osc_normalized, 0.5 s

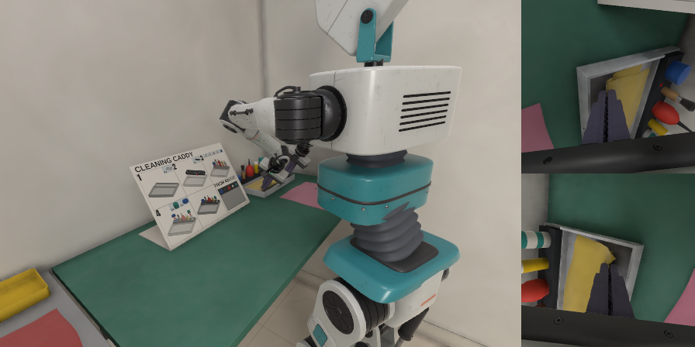R 706 -169 35, 53 22 -82, -73 -37 -57, 2. L 624 6 36, 66 -3 -75, 65 54 54, 2. Base. Camera -364 553 480, 84 -45 -32, -49 -87 -5

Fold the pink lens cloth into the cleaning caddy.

[-0.017, -0.004, 0.025, 0.000, 0.000, 0.000, 0.78, -0.017, 0.000, 0.025, 0.000, 0.000, 0.000, 0.78, 0.000, 0.000, 0.000]
